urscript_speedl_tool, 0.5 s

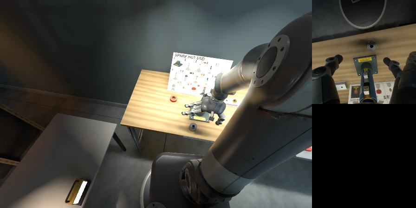R 288 647 360, 0 100 -1, -91 1 41, 120, tips 0 -75 176, 30 124 158, 0 69 178, -30 122 160. Base. Head 4 55. Camera 1606, 0 82 58, 100 0 0

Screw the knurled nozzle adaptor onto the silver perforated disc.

speedl(in_tool([0.022, 0.066, 0.149, 0.00, 0.00, -0.17]), a=5)
rq_move(114)
set_thumb([0.000, 0.024, 0.000])
set_index([0.000, 0.000, 0.000])
set_middle([0.000, -0.038, 0.000])
set_ring([0.000, 0.000, 0.000])
set_base([0.000, 0.000, 0.000])
set_head([0.00, 0.00])
